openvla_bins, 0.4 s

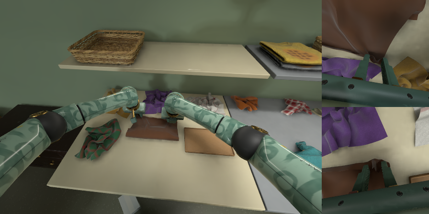R 62 75 715, 3 44 90, 100 6 -6, 28. L -133 46 742, 4 44 90, -100 -6 7, 28. Base. Head 6 46. Camera 1406, 0 -70 -72

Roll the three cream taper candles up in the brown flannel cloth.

127 124 116 129 121 114 65 125 125 116 134 128 128 64 128 128 128 128 128
